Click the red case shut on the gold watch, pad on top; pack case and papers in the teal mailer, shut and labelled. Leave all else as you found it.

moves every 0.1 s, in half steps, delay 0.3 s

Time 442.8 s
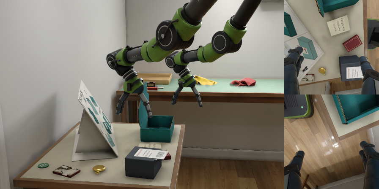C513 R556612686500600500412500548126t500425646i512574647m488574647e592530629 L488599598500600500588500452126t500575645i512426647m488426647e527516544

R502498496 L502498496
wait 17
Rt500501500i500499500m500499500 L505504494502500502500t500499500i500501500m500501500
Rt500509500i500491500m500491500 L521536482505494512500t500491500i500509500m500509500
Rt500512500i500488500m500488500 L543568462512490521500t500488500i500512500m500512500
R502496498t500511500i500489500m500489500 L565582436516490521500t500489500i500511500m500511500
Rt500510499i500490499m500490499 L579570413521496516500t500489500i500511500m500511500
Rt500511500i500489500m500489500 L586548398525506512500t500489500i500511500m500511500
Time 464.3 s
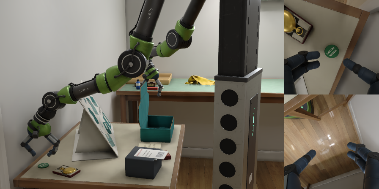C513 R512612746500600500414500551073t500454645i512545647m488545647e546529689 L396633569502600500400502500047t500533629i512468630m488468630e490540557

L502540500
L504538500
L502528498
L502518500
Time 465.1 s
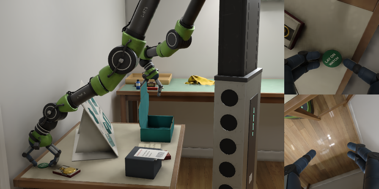C513 R512612746500600500414500551073t500454645i512545647m488545647e546529689 L397644570502600501400502501047t500533629i512468630m488468630e482537558

Lt500496501i500504501m500504501
Lt500488500i500512500m500512500
Lt500488500i500512500m500512500
L504500498t500499500i500501500m500501500
Lt500499499i500501499m500501499
Lt500497498i500502498m500502498
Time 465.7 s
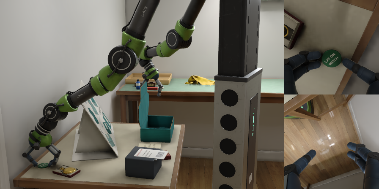C513 R512612746500600500414500551073t500454645i512545647m488545647e546529689 L396644570501600501400501501035t500527629i512474631m488474631e482537558

Lt500496498i500503499m500503499
hold
hold
L502496498
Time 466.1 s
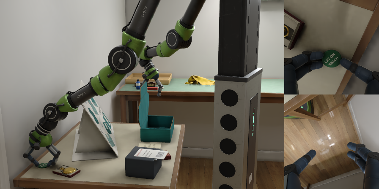C513 R512612746500600500414500551073t500454645i512545647m488545647e546529689 L397644570502600501400502501033t500526629i512475631m488475630e482537558

L502492498
L502488498
L502484498t500497500i500503499m500503499
L500466498t500496499i500504499m500504499
L502446498t500495499
L506434496502492498500t500495498
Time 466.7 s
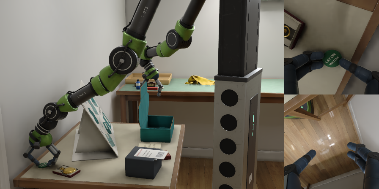C513 R512612746500600500414500551073t500454645i512545647m488545647e546529689 L397644570502600501400502501031t500524628i512476630m488476630e483537558

L515436491504480496500t500494498
L526450480507456491500
L538466471511436487500i500505498m500504498
L543478466511420485500
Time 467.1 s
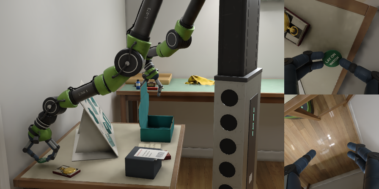C513 R512612746500600500414500551073t500454645i512545647m488545647e546529689 L397637570502600501400502500031t500524629i512476631m488476631e489540557

L547484464507414487500
L547486466501412490500
L547488466499412492500
L544492470496412494500
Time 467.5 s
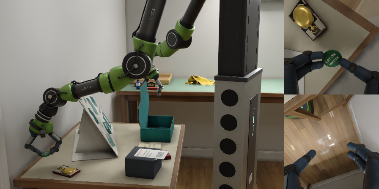C513 R512612746500600500414500551073t500454645i512545647m488545647e546529689 L402630566507599508405509470031t500524629i512476631m488476631e495542556

L542494470496410496500
L542498474494410497500
L540500475494410499500
L540504477492412499500
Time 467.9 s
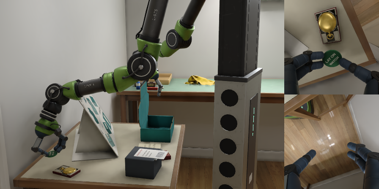C513 R512612746500600500414500551073t500454645i512545647m488545647e546529689 L409628561507599512431513428031t500524629i512476631m488476630e499543555

L540506479492412497500
L541508481492412497500
L541508481490412497500
L542510480490412495500
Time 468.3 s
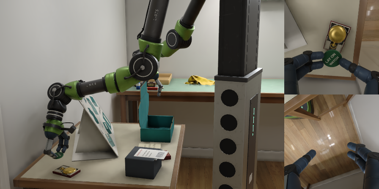C513 R512612746500600500414500551073t500454645i512545647m488545647e546529689 L417628556501599511482511402031t500524629i512476631m488476630e500543555

L541510483490416495500
L529506488492440497500
L517504493
hold
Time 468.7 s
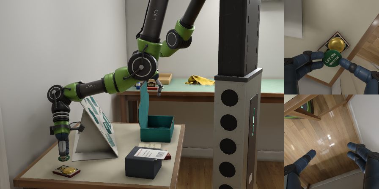C513 R512612746500600500414500551073t500454645i512545647m488545647e546529689 L423630553499600505532505405031t500524629i512476631m488476630e498542555

hold
hold
L500512500500502498500
L498526502500504500500
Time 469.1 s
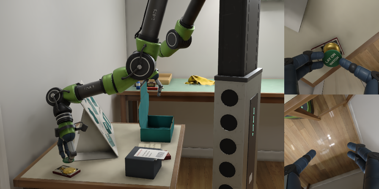C513 R512612746500600500414500551073t500454645i512545647m488545647e546529689 L426631552499600502550502413031t500524629i512476631m488476630e498542555

L498536502500504500500
L500538502500504500500t500494497i500504499m500504499
L502532502
L502524500
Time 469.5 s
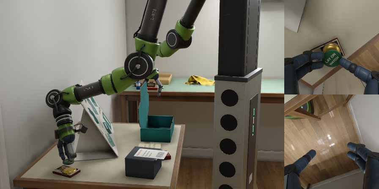C513 R512612746500600500414500551073t500454645i512545647m488545647e546529689 L426634552499600502549502413031t500524629i512476631m488476630e495542556

L502514500
L502508498t500495498i500503499m500503499
Lt500498500i500501500m500501500
Lt500501500i500499500m500499500
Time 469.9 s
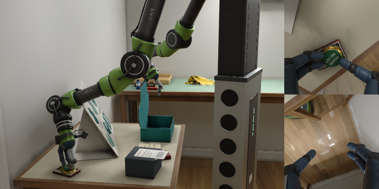C513 R512612746500600500414500551073t500454645i512545647m488545647e546529689 L426639553500600502548502412031t500524629i512476631m488476631e493541556

Lt500503500i500498500m500498500
Lt500504500i500496500m500496500
L502498500t500506501i500495500m500495500
hold
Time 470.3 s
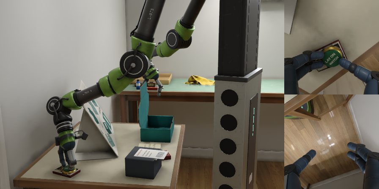C513 R512612746500600500414500551073t500454645i512545647m488545647e546529689 L426639553499600502548502412032t500524629i512475631m488475631e492541556

hold
Lt500502500
hold
hold
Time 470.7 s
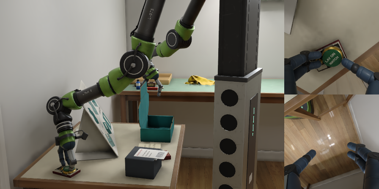C513 R512612746500600500414500551073t500454645i512545647m488545647e546529689 L426639553499600502548502412043t500531630i512470631m488470631e492541556

hold
L502484498
L502464498
L506438498500502500500
L512424499502510500500t500504503i500496502m500496502
L536428499508530499500t500512513i500488513m500488513
L564444501512552497500t500519515i500485514m500485514
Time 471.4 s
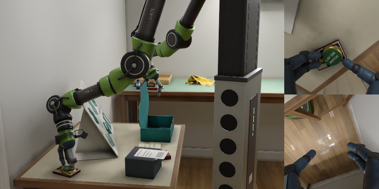C513 R512612746500600500414500551073t500454645i512545647m488545647e546529689 L426636553499600502548502412044t500531629i512470631m488470631e495542556

L591460506512570497500t500521511i500475511m500475511
L608468515508578499500
L615474526504582504500t500511502
L615480536501584506500
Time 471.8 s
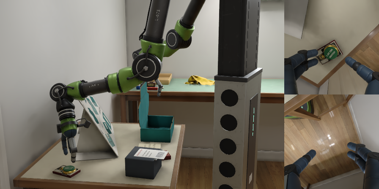C513 R512612746500600500414500551073t500454645i512545647m488545647e546529689 L432625553501600506531505405072t500546643i512456644m488457644e511545554

L612488547499586508500
L607494553497586510500
L601502560499584510500
L596508562499584512500
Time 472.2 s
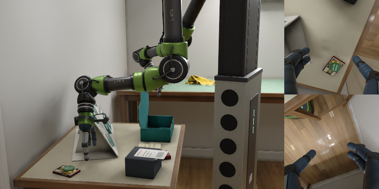C513 R512612746500600500414500551073t500454645i512545647m488545647e546529689 L448622557503600508491508401101t500559646i512441646m488441646e530545550

L592514563501582512500
L590518563503584512500
L588522563505584510500
L586526563507584507500
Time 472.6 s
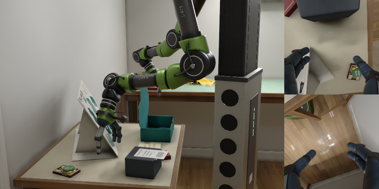C513 R512612746500600500414500551073t500454645i512545647m488545647e546529689 L467622567499600504441503420102t500561646i512441646m488441646e548539533

L585528561508584503500
L581528557508580501500
L560520541506558499500
L534512523
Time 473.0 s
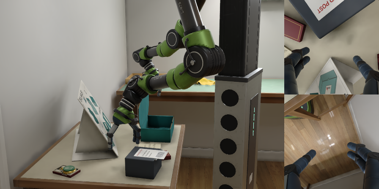C513 R512612746500600500414500551073t500454645i512545647m488545647e546529689 L481625578496600506410499456102t500561646i512441646m488441646e544535516

hold
hold
hold
hold
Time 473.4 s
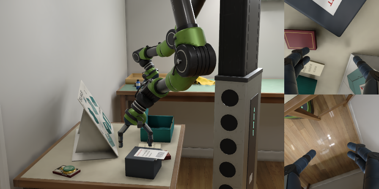C513 R512612746500600500414500551073t500454645i512545647m488545647e546529689 L490628584498600510401500486102t500561646i512441646m488441646e537533510

B497497502
B488489509
B477478518
B469470524
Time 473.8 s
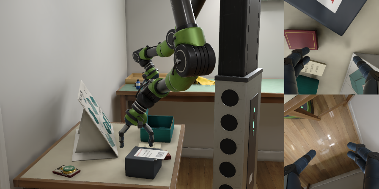C513 R512612746500600500414500551073t500454645i512545647m488545647e546529689 L490628585499599510401500486102t500561646i512441646m488441646e538533510

B467468525
B472473521
L500500502 B483484512
hold
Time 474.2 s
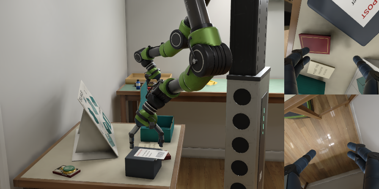C513 R517612745500600500411500547073t500454645i512545647m488545647e553530690 L503628583499599510402501480102t500561646i512441646m488441646e552533511

hold
hold
hold
hold
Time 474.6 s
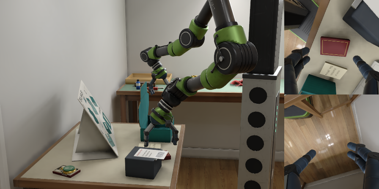C513 R521612746500600500410500544073t500454645i512545647m488545647e559529692 L513628584498599510403500478102t500561646i512441646m488441646e567533514

hold
hold
hold
hold
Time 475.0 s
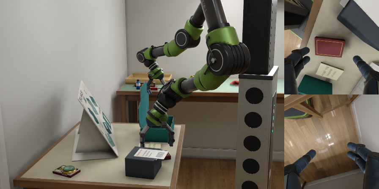C513 R520612746500600500410500544073t500454645i512545647m488545647e559529692 L512628583498599510403500478102t500561646i512441646m488441646e565533513

hold
hold
hold
hold
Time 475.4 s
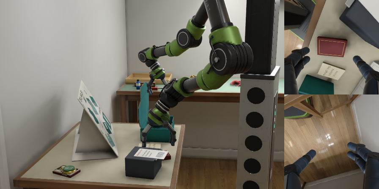C513 R520612746500600500410500544073t500454645i512545647m488545647e559529693 L512628584498599510403500478102t500561646i512441646m488441646e566533514

R504498500 L508500499
L508500499500502502500
hold
L504500498
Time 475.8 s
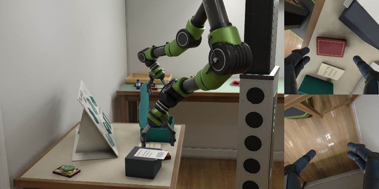C513 R521612746500600500410500544073t500454645i512545647m488545647e559529692 L512628584498599510403500478102t500561646i512441646m488441646e566533514

hold
hold
hold
hold
